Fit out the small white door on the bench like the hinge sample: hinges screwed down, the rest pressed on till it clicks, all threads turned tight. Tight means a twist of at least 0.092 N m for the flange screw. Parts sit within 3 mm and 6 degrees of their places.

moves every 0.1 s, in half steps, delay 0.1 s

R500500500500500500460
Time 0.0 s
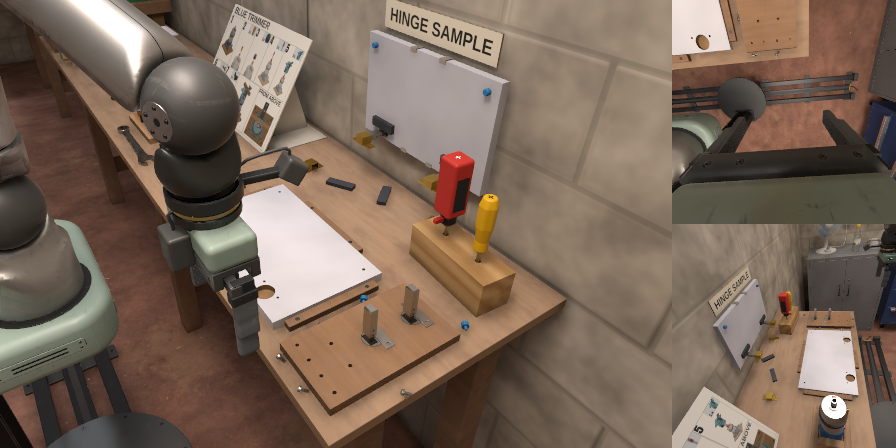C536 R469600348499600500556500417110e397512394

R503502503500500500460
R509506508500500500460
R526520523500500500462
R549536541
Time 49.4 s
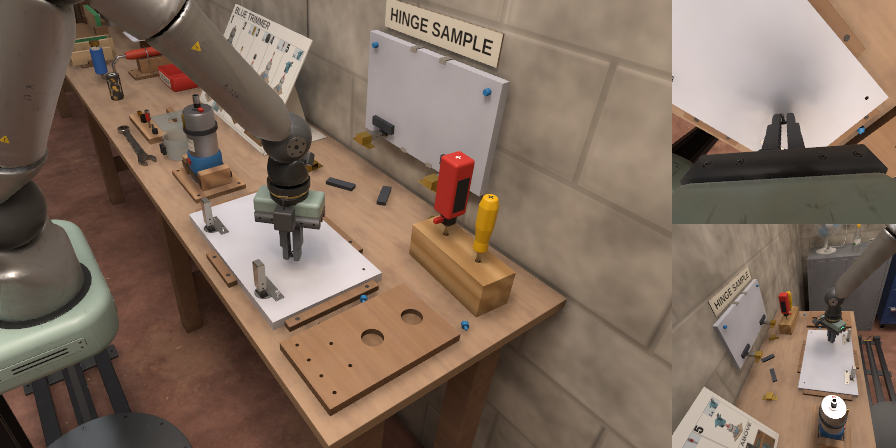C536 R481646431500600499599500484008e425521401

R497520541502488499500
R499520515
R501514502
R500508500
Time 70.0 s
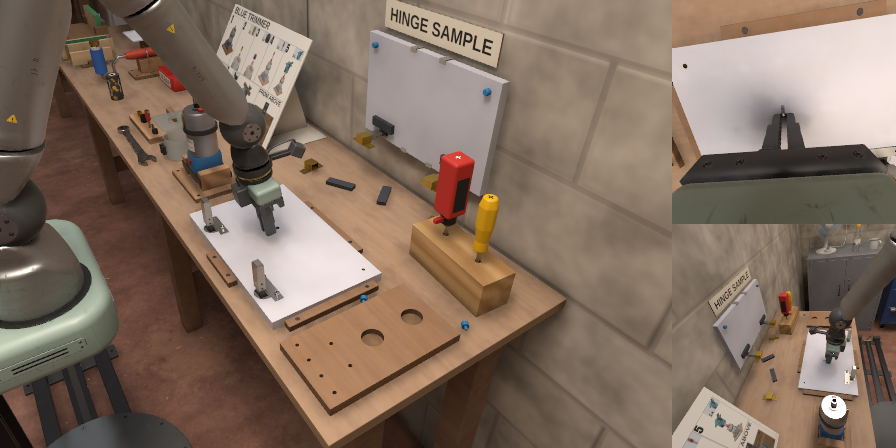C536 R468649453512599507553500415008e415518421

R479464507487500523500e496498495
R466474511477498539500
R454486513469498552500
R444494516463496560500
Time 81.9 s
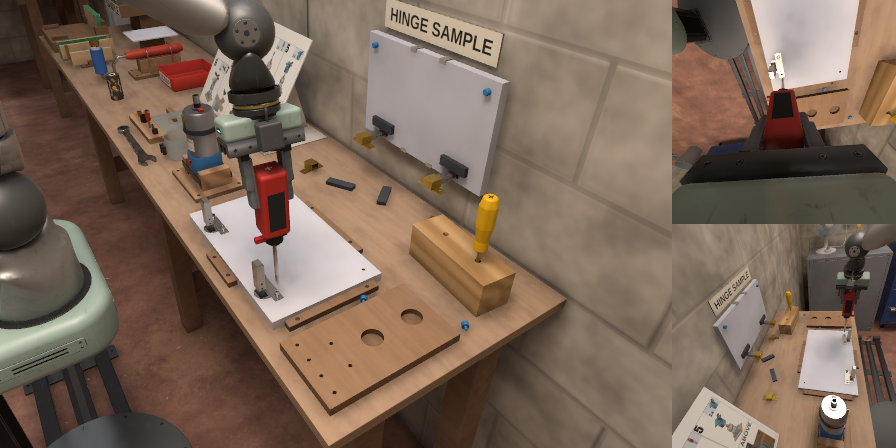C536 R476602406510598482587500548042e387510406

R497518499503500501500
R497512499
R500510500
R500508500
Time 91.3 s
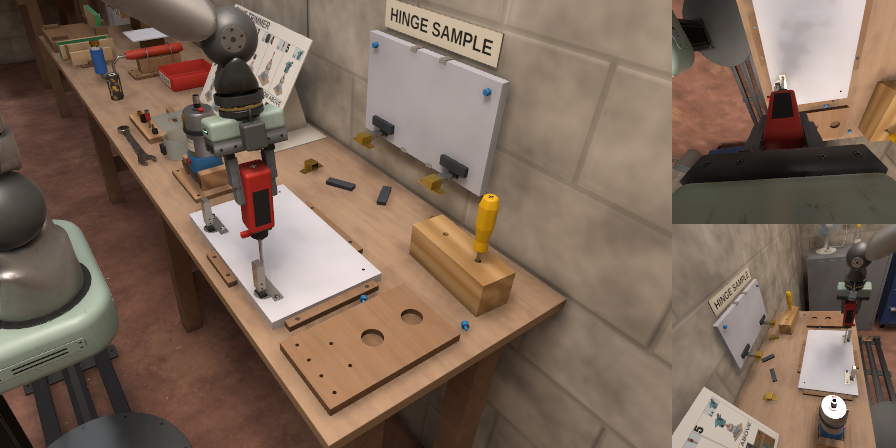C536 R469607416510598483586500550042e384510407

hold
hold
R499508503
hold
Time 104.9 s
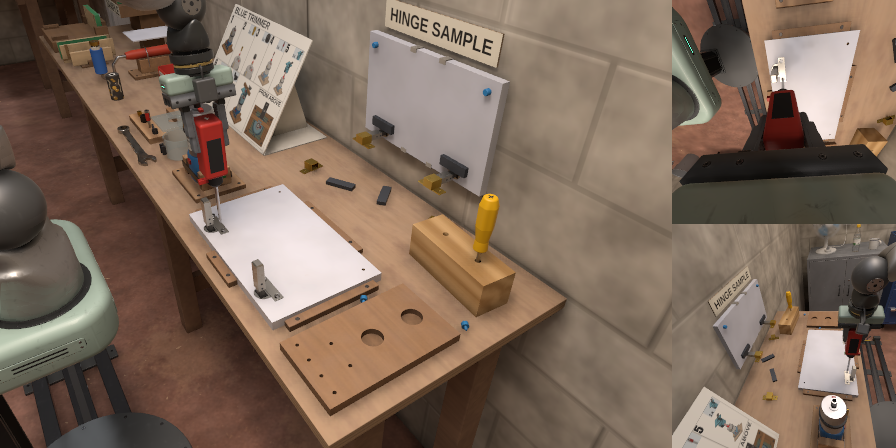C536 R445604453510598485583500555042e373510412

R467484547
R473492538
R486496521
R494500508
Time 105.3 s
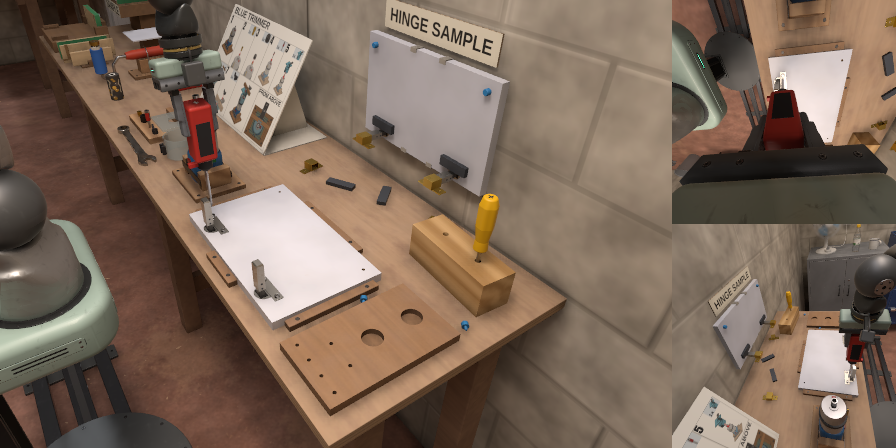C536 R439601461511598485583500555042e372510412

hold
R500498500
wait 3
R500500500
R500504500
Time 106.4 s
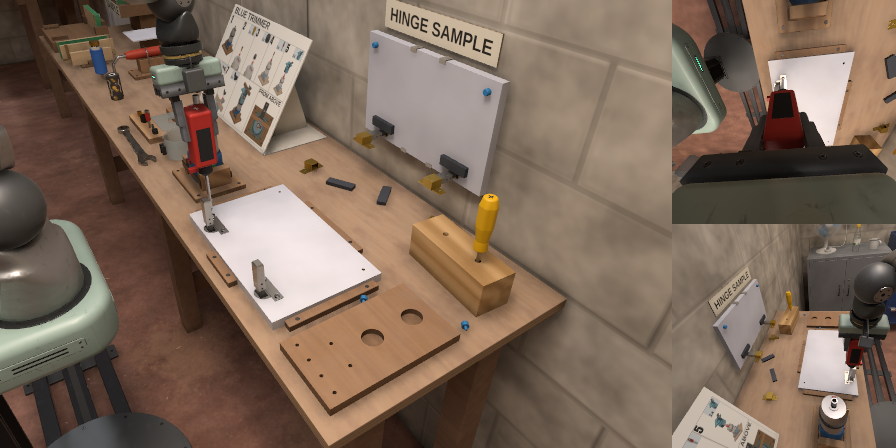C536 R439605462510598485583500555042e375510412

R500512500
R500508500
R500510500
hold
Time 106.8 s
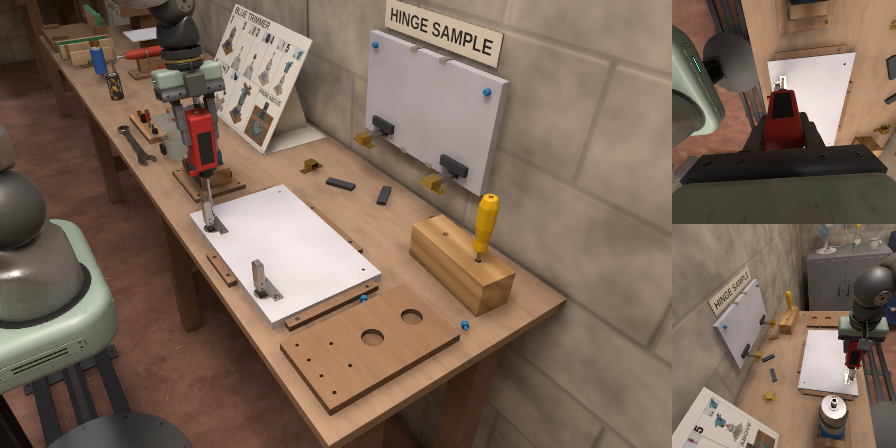C536 R439606462511598485583499555042e376510412

hold
hold
R496510501
hold
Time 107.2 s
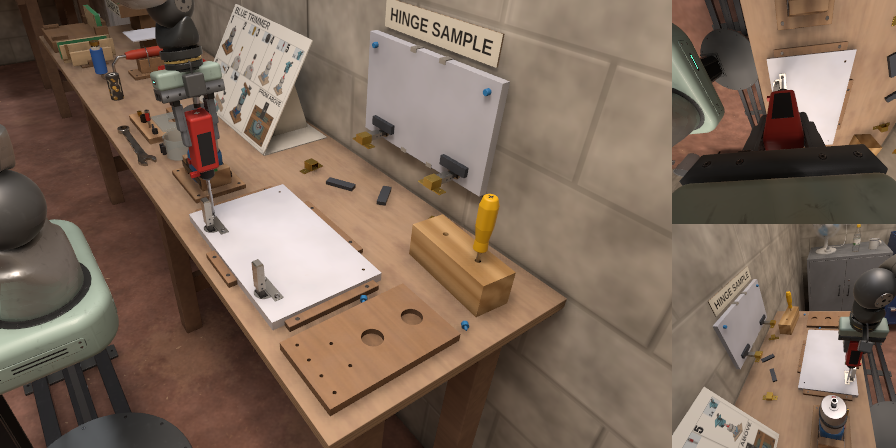C536 R439606461512598483583500555042e376510412

R499510504
R501510502
hold
hold
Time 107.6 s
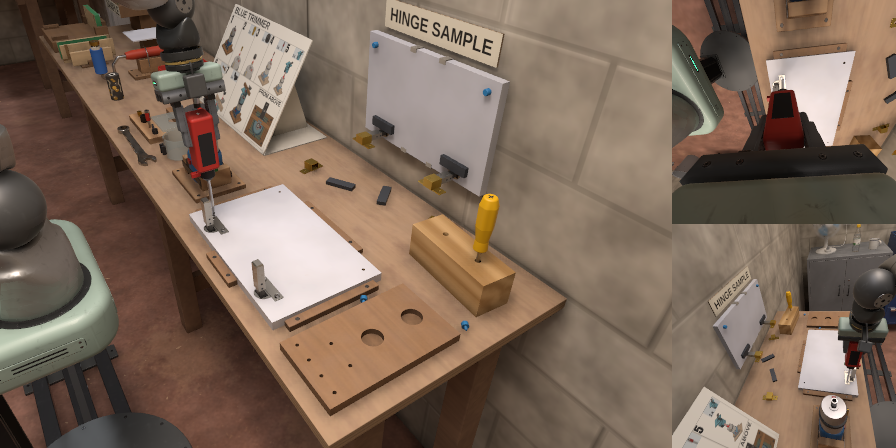C536 R439607462512598484583499555042e377510412

hold
R499510504
hold
hold
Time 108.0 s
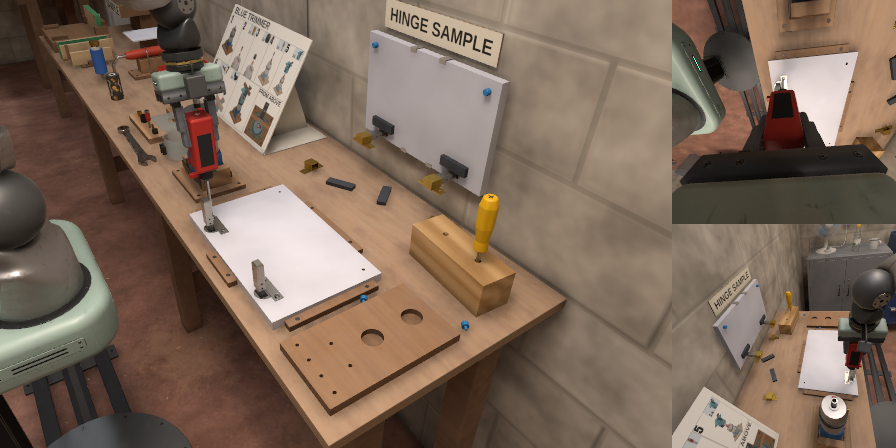C536 R439607462510598484583500555042e378510412

hold
R497508499
R496508501
hold
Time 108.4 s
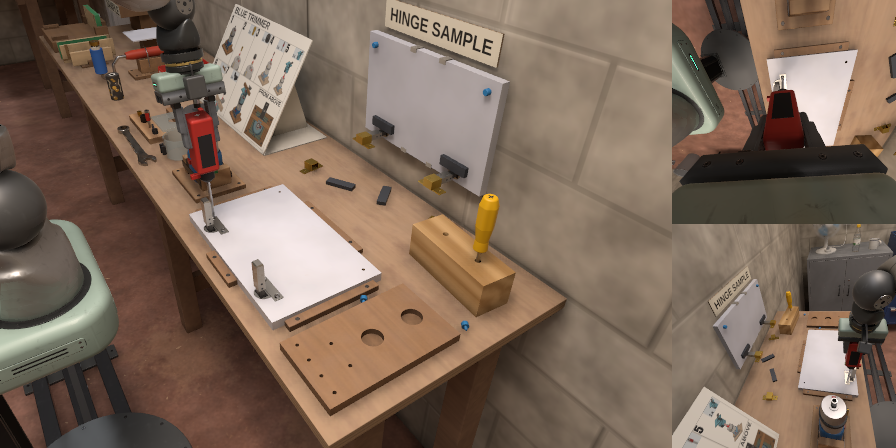C536 R439607461511598483583500555042e377510412

R499508504
hold
R500508500
hold
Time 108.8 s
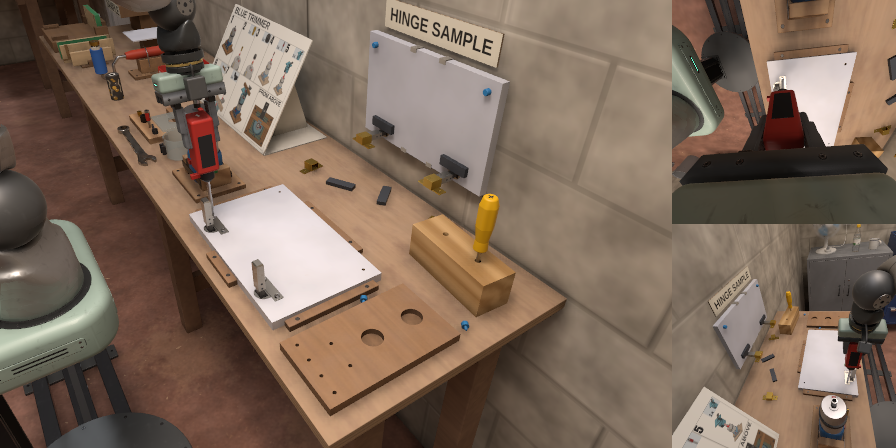C536 R439608462512598485583499555042e377510412

hold
hold
R499508503
hold
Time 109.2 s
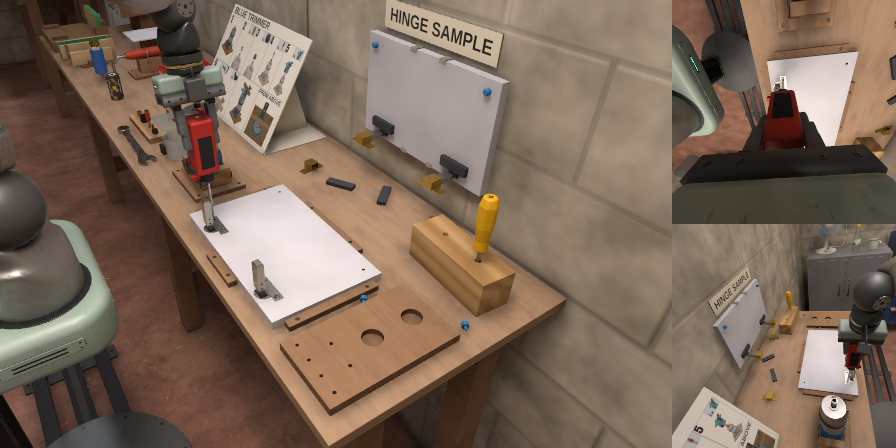C536 R439608462511598484583500555042e378510412

hold
hold
hold
R498504501
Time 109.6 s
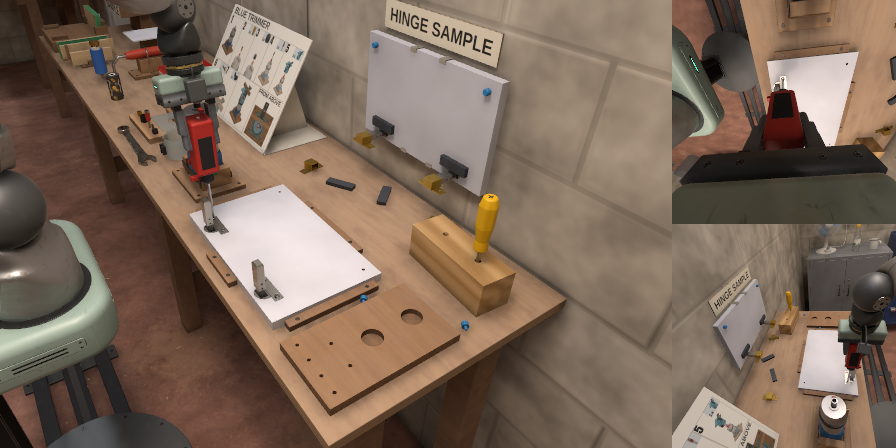C536 R439608462511598484583500555042e378510412

hold
hold
R501506502
hold
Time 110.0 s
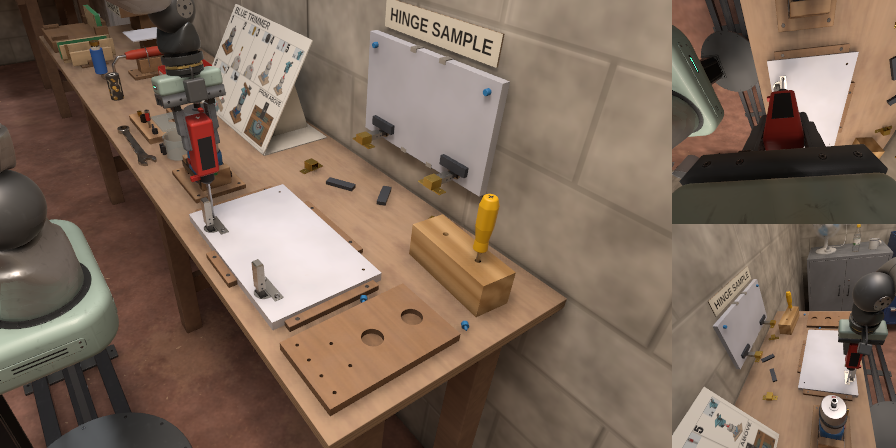C536 R439608462511598484583499556042e378510412

hold
R498506501503502501500
hold
hold
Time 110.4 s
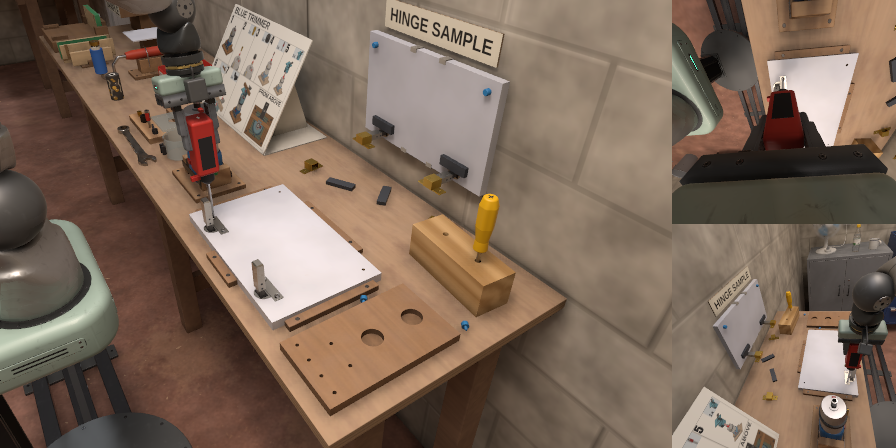C536 R439608462511598484582500557042e378510412

hold
R500504500
R500502500
hold
R499500503
R499500503503502501500
R499500503503498501500
R499498503
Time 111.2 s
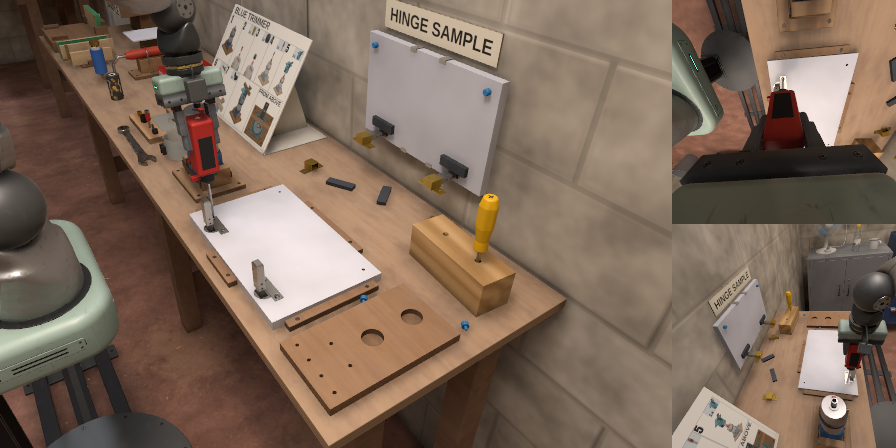C536 R439608462511598484582500557042e378510412

hold
R499492503
R499488503
hold
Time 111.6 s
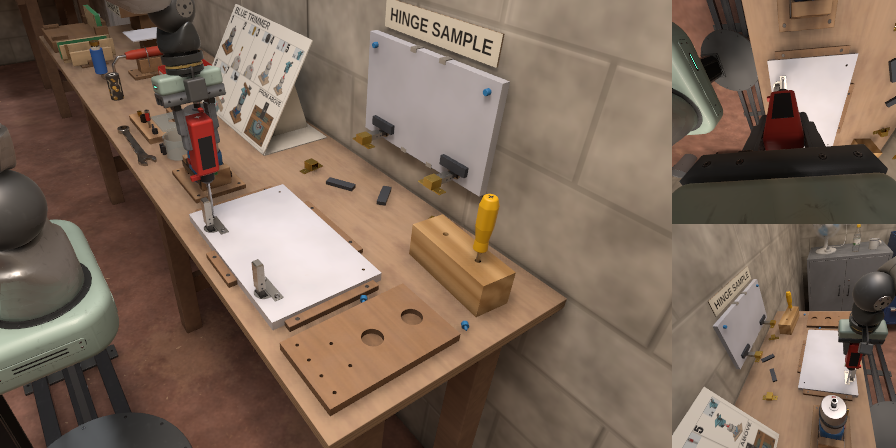C536 R439608462511598485582500557042e377510412

R502494499
hold
hold
hold
R500494500
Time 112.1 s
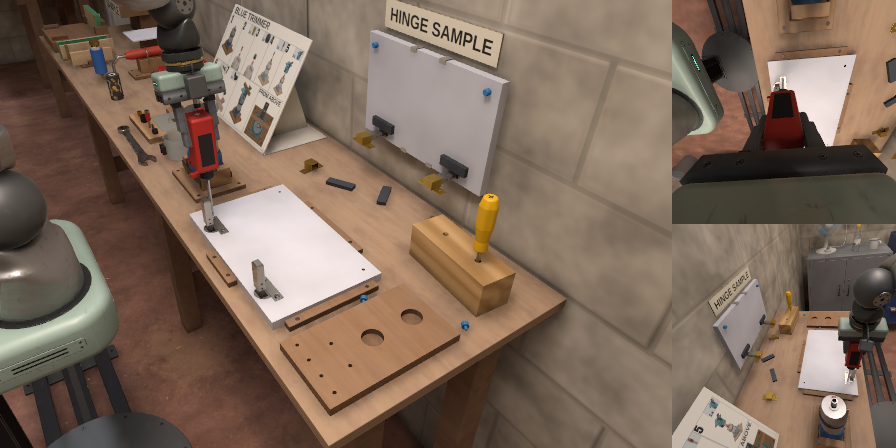C536 R439607462511598485582500557042e376510412

R502488499
R519476494
R541470489
R574474482500502500500
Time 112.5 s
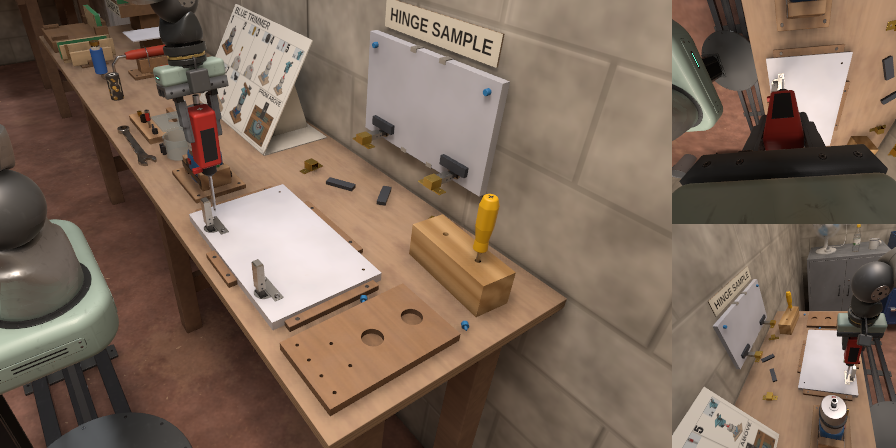C536 R442603461511598485582500557042e376510412

R601480475500504500500
R617486470500504500500
R618488470e601512480
R621488471499502498500
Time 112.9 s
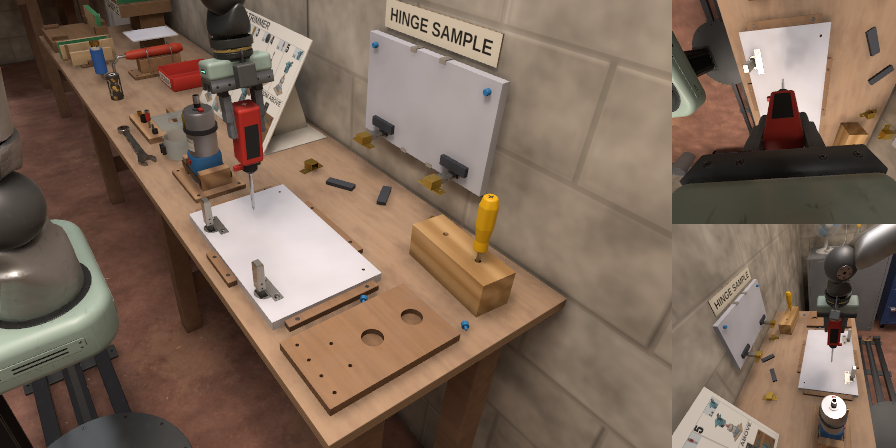C536 R464599456510598485583500555042e391510410

R622486469499504498500
R619488472500504500500
R619488472
R619488472502502499500
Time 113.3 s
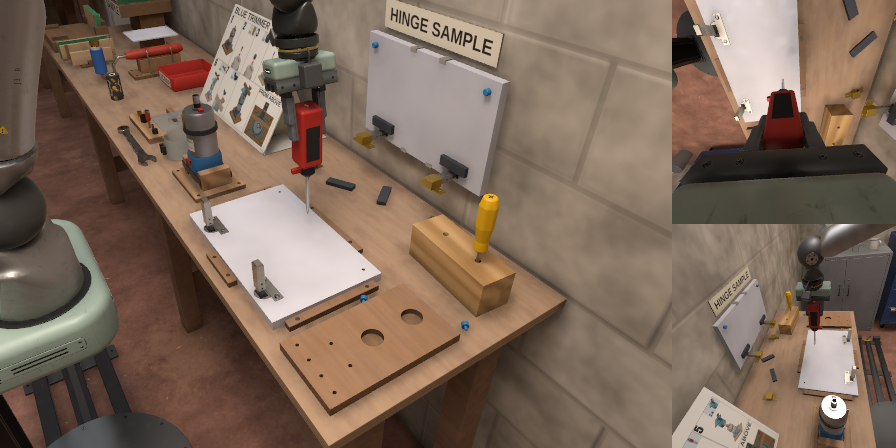C536 R491597449509598484585500553042e413516405

R619486472501504497500
R619486472499504498500
R619488472
R621488471499502498500
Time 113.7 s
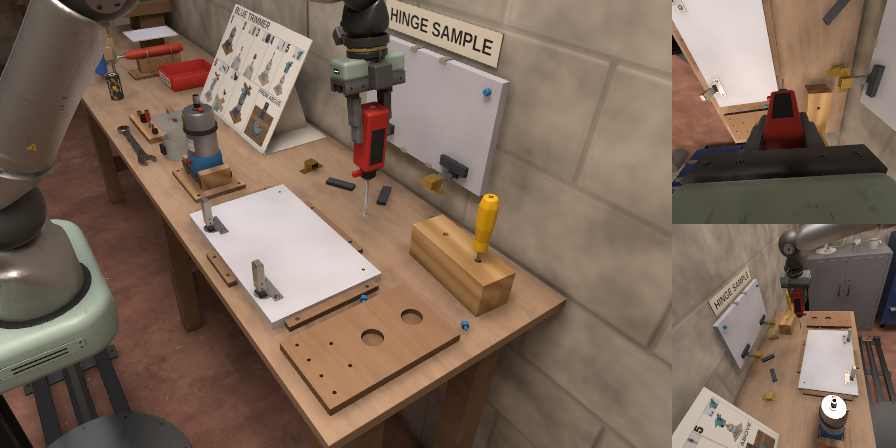C536 R518594442509598485586500551042e433526404

R617486472499504498500
R602488477
R584490481
R567490485
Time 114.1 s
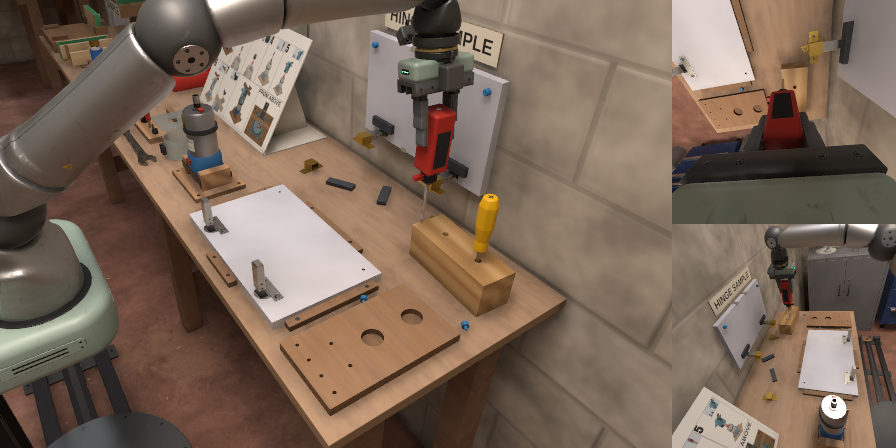C536 R541592436509598484587500549042e452544409

R543494490499502498500
R520496496
R506494500
R503496501
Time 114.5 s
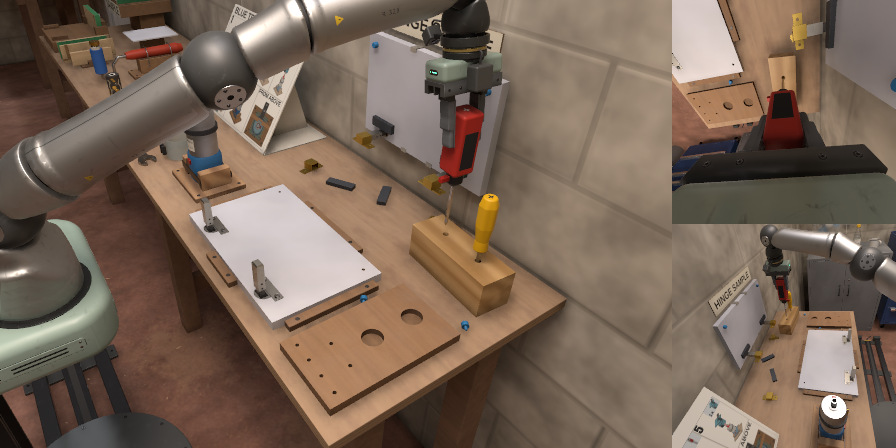C536 R550591434509598484588500548042e461558417

hold
hold
hold
R498500501
R498504501502500499500
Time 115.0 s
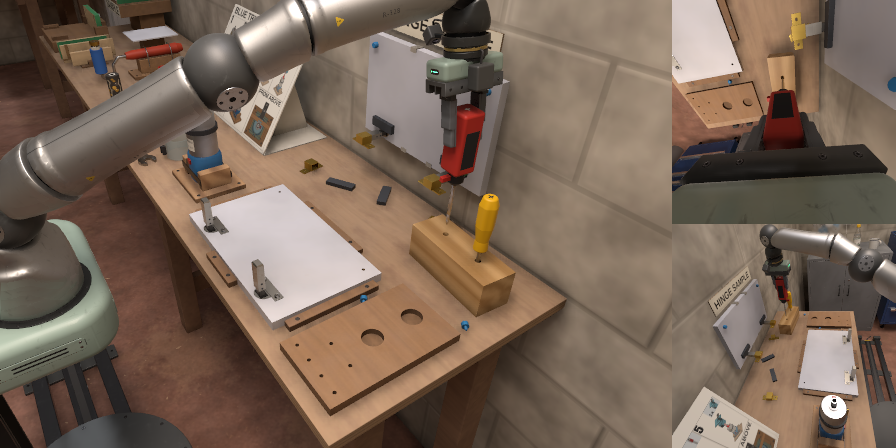C536 R550591435509598484588500548042e461559418

R500510500503500501500
R500516500
R501522502
R497516499
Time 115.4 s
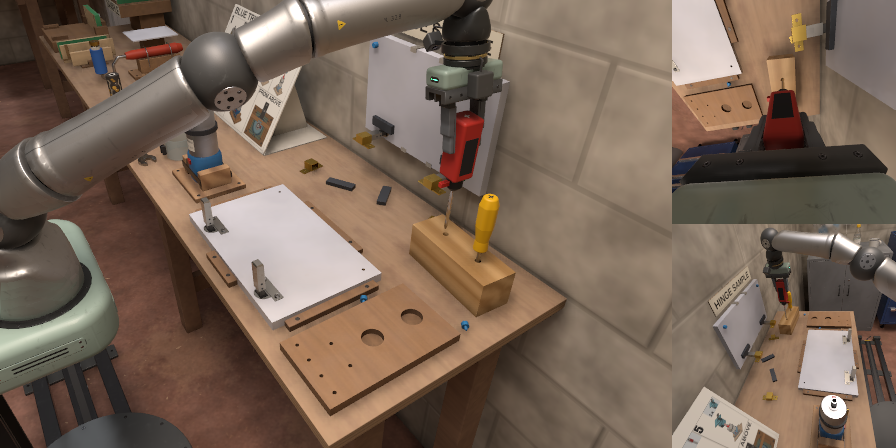C536 R550595435508598485588500548042e461558416

R500510500502500499500
R500506500
hold
hold
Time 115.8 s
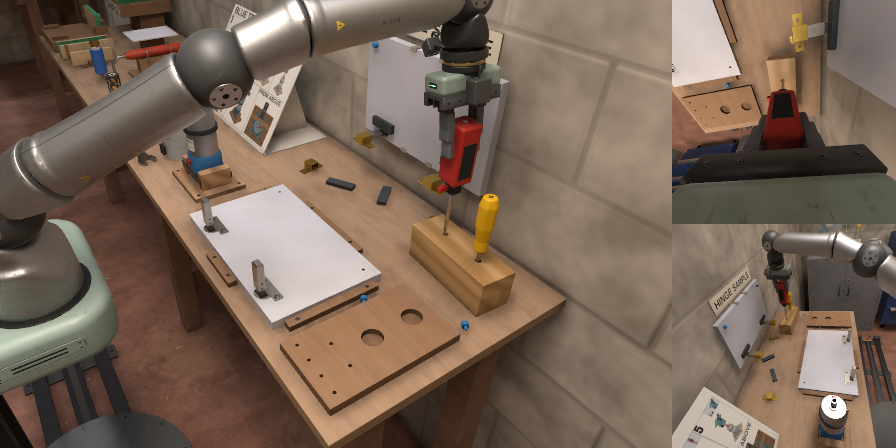C536 R550596434509599485588499548042e461556414

hold
R501504502
R501500502
R500492500
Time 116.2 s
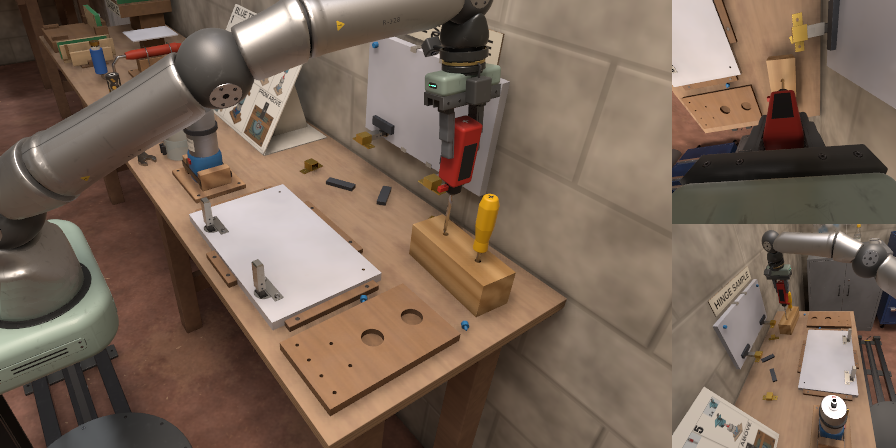C536 R550596435509599485588499548042e460556414

R500482500
R500474500
R500476500
R500484500
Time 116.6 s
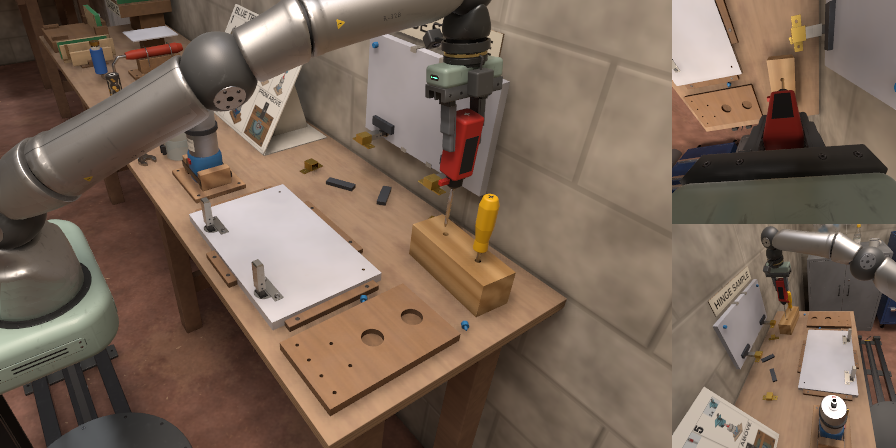C536 R550593435509599486588499548042e461558416

R500490500
hold
hold
hold
hold
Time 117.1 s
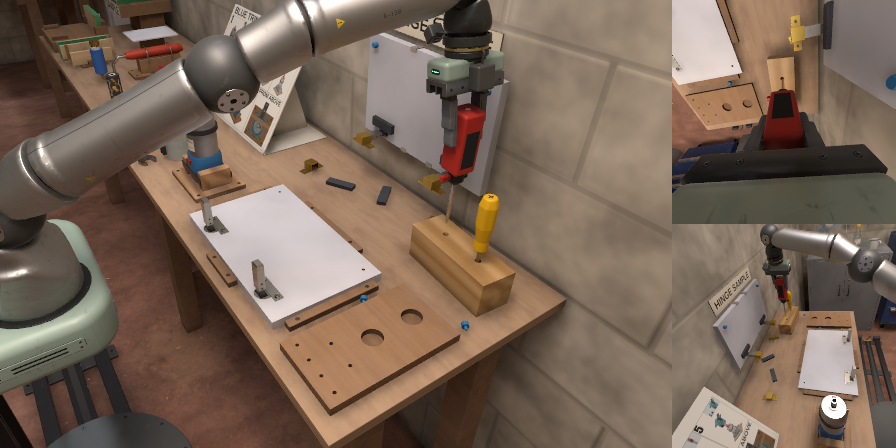C536 R550591435509599486588499548042e462559418

hold
R498500501
R497504499
R499510498498500501500
R499516498
R500520500
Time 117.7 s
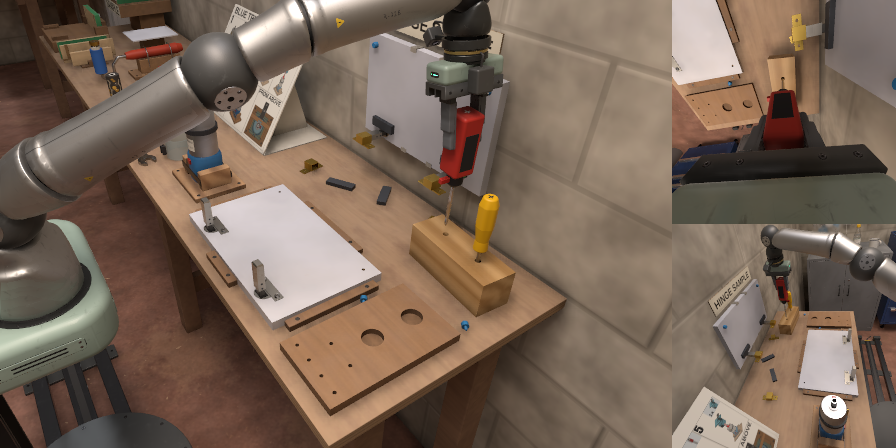C536 R550593434508599485588500548042e461558417

R497516499
R500510500
R500504500
hold
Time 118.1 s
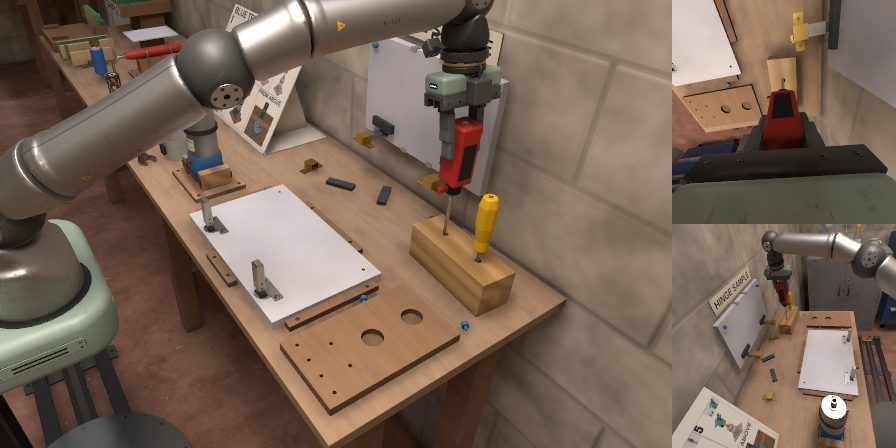C536 R550597434508598485588500548042e461557415

hold
hold
R498502501
R498510501
R498526501
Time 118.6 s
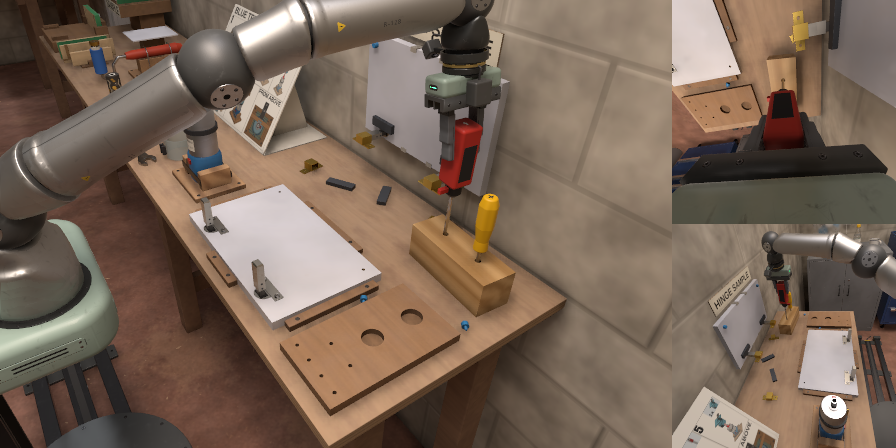C536 R550597434509598484588500548042e461556414

R498542501
R501556502e503504478
R503574503
R503556501
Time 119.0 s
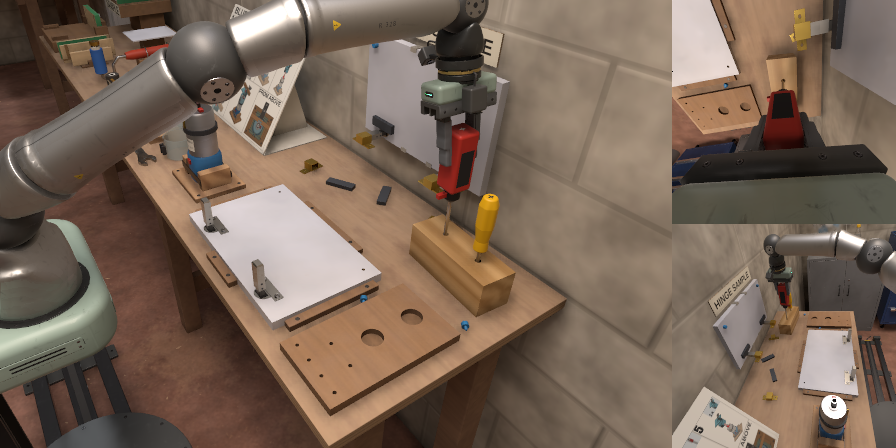C536 R549603434510598484587499548042e460555411

R496514499
R498510501
hold
hold
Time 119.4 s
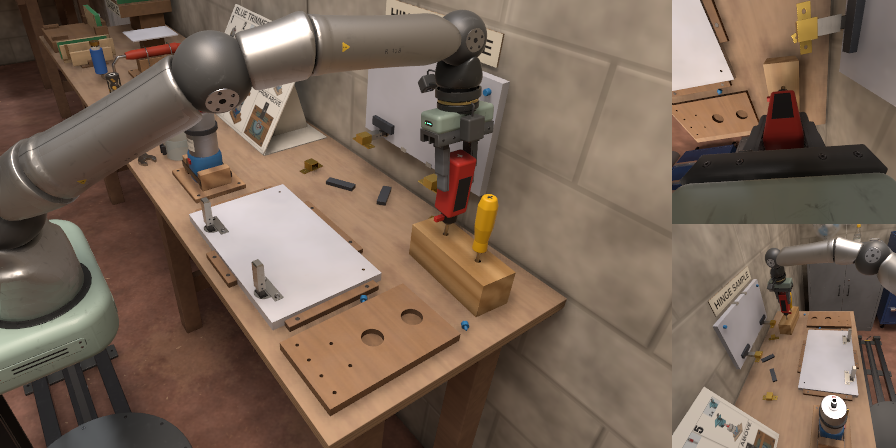C536 R550611434509598484588500548042e461556409

hold
R498500501501500502522
hold
hold
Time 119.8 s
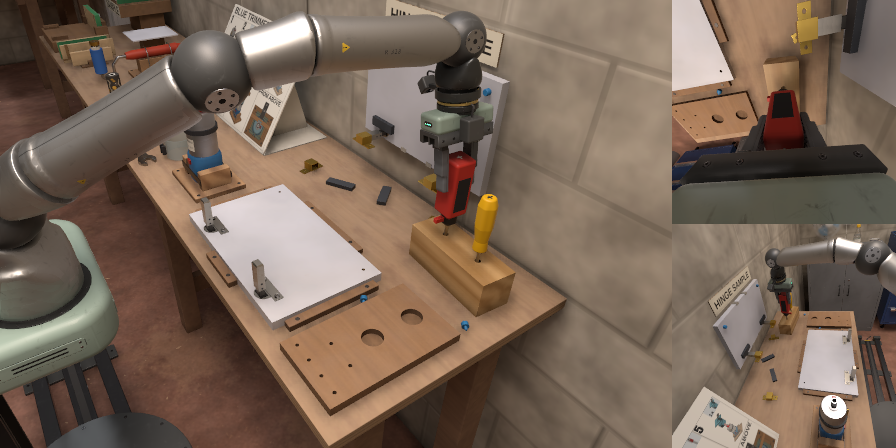C536 R550611434509598484587500548059e461556409

hold
hold
hold
R500492500
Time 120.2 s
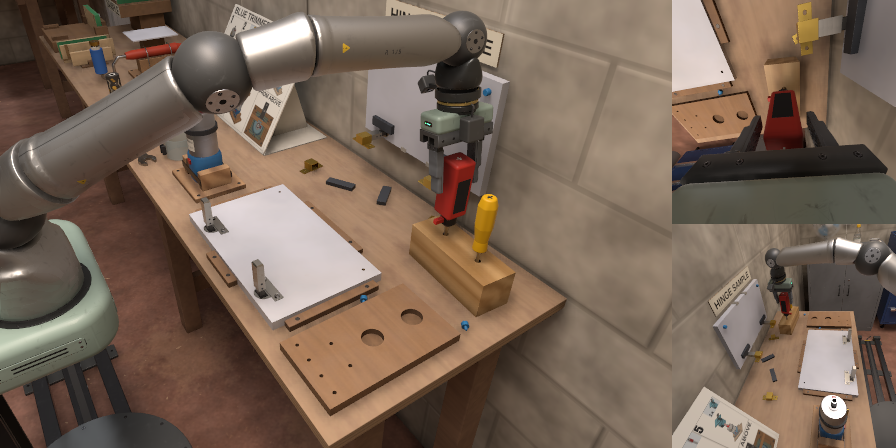C536 R550611434508598484588500548064e461556409

R500482500
R501456502
R497436505500502500500
R486446521505508503500
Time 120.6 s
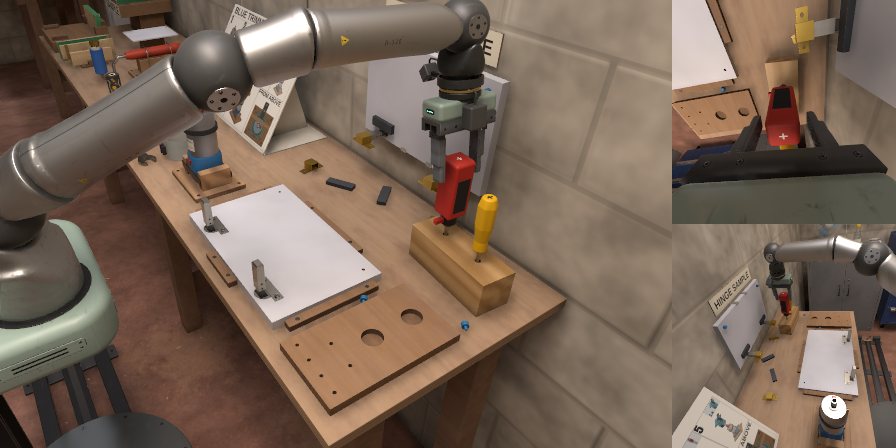C536 R550604434508598485588500548064e461556411

R472474543510516505500
R458512564515526506500
R443540584519532506517
R437554592521536508500
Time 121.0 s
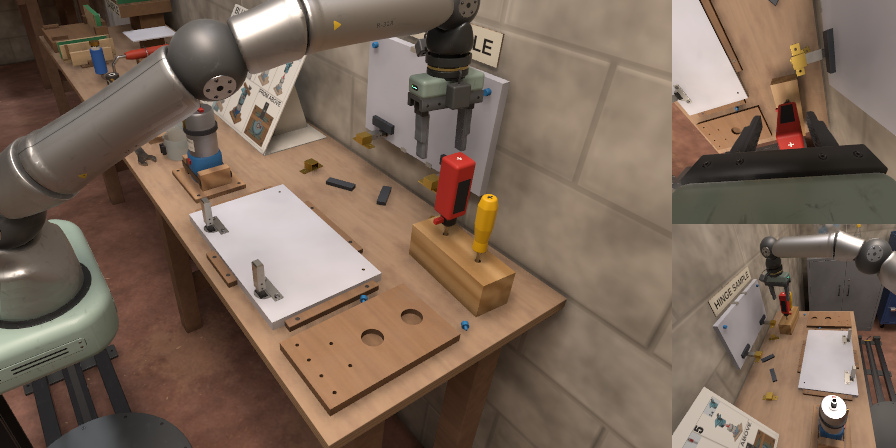C536 R542602446503600492594499534065e459553413

R438556594523536507500
R438556594525536505500
R438556594524538503500e482476491
R438554594523536501500
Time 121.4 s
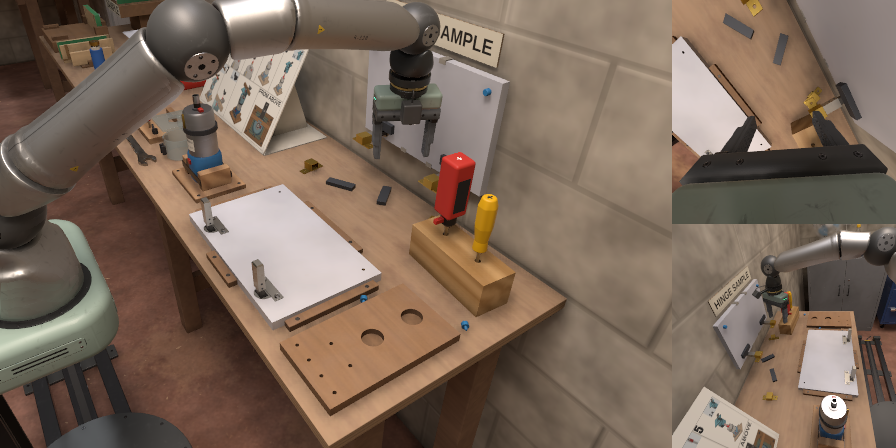C536 R528615466500600509600499507081e454546412

R438556594523536501500
R438556594525536498500
R440556593524536496500
R439556591522536495500
